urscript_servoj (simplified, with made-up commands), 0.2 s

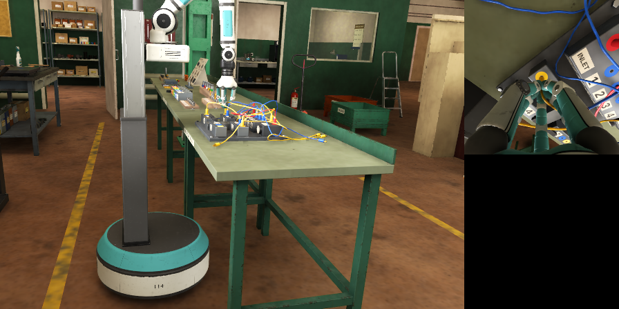R joints 12 37 139 -2 4 81, 363 -66 968, 0 0 -100, -2 -100 0, 3, tips 0 -10 148, 8 -2 148, 5 7 147, -6 8 147, -10 -3 148. Torso joints 893. Base. Camera -137 -2013 1259, 26 93 -26, 97 -26 4
servoj([0.2136, 0.6398, 2.4317, -0.0328, 0.0696, 1.4082])
rq_move(250)
set_thumb([0.000, -0.010, 0.148])
set_index([0.008, -0.002, 0.148])
set_middle([0.005, 0.007, 0.147])
set_ring([-0.006, 0.008, 0.147])
set_little([-0.010, -0.003, 0.148])
set_torso([0.893])
set_base([0.000, 0.000, 0.0000])

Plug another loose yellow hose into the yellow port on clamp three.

servoj([0.2149, 0.6532, 2.4260, -0.0324, 0.0622, 1.4067])
rq_move(255)
set_thumb([0.000, -0.007, 0.146])
set_index([0.010, -0.005, 0.148])
set_middle([0.001, -0.002, 0.141])
set_ring([0.000, 0.000, 0.144])
set_little([-0.003, -0.001, 0.144])
set_base([0.000, 0.000, 0.0001])
